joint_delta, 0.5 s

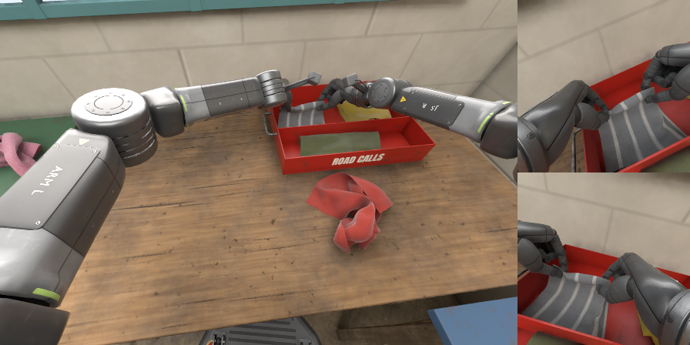R joints 98 32 -111 62 -62 15 -166, 731 -147 871, 17 50 -85, 96 10 25, 0, tips 17 40 123, 16 55 124, 7 45 63, -10 43 56, -22 42 51. L joints 94 7 -99 60 45 -46 89, 719 -49 871, 25 -32 -91, -97 -13 -22, 0, tips 12 -41 124, 16 -55 126, 7 -45 62, -10 -43 56, -22 -42 51. Torso joints 216. Base. Head 4 46. Camera 132 4 1294, 60 5 -80, 7 -100 -1

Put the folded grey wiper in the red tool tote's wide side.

R482457454454436405625500t501517493i503483493m500500501r500500500l501499501 L476461507378563565395500t506480492i504520491m500500500r500500500l500500500 T501 B500500500 E500500
